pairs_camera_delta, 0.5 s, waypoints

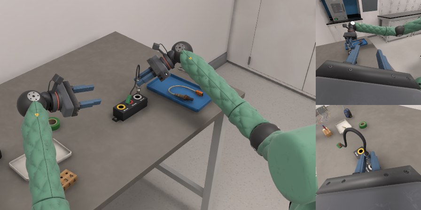R -77 -95 1854, -83 55 1, -36 -57 74, 15. L -212 -33 1529, 84 -15 53, 44 76 -48, 50. Camera 2000, 5 -80 -59

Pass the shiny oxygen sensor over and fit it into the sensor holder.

R: position x=-2 y=+14 z=+12 grip=-15 | L: position x=+0 y=+0 z=+0
